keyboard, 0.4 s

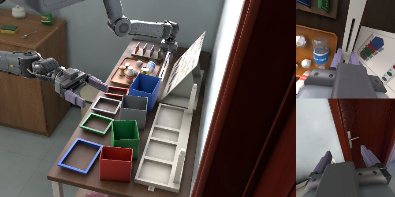R -122 602 816, 83 4 -56, -56 0 -83, 94. L 199 946 1687, 0 100 0, 98 0 -22, 28. Base. Camera 1797, 5 59 80, 100 -9 0

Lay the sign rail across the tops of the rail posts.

L> a17 r87 s33 x28
